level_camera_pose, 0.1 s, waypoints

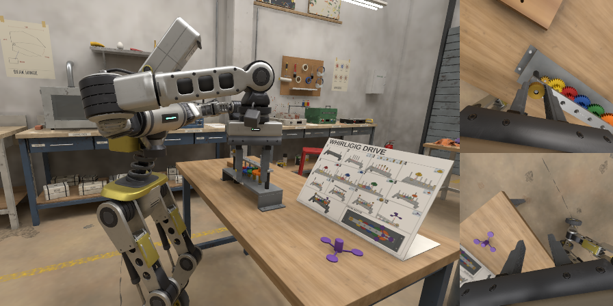R 52 161 496, 0 100 0, -100 0 -8, 43. L 34 236 1155, 1 100 0, 72 -1 -69, 29. Base. Camera 407, 1 22 98, 100 -2 0
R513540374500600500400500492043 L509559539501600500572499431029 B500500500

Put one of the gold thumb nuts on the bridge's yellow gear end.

L508559539500600499528499404019
